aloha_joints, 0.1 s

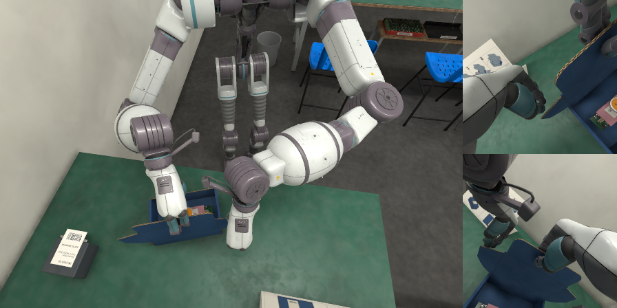R joints 43 37 -8 120 32 -87 22, 703 -310 283, 21 1 -98, 98 5 21, 0, tips 21 50 152, 28 67 154, 6 67 154. L joints 91 11 -79 84 52 -85 60, 734 -164 186, -23 5 -97, -96 17 24, 0, tips 21 -49 152, 30 -64 154, 6 -63 154. Torso joints 516. Base. Camera 897 -195 930, -50 6 -86, 15 99 -2
[1.584, 0.191, -1.375, 1.466, 0.911, -1.481, 1.052, 0.00, 0.021, -0.049, 0.152, 0.030, -0.064, 0.154, 0.006, -0.063, 0.154, 0.754, 0.653, -0.135, 2.101, 0.553, -1.517, 0.377, 0.00, 0.021, 0.050, 0.152, 0.028, 0.067, 0.154, 0.006, 0.067, 0.154, 0.516, 0.000, 0.000, 0.000]

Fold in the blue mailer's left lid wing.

[1.585, 0.190, -1.374, 1.468, 0.910, -1.483, 1.054, 0.00, 0.022, -0.052, 0.152, 0.030, -0.062, 0.154, 0.006, -0.064, 0.154, 0.750, 0.652, -0.137, 2.097, 0.551, -1.512, 0.375, 0.00, 0.025, 0.077, 0.141, 0.029, 0.048, 0.146, 0.007, 0.059, 0.149, 0.516, 0.000, 0.000, 0.000]
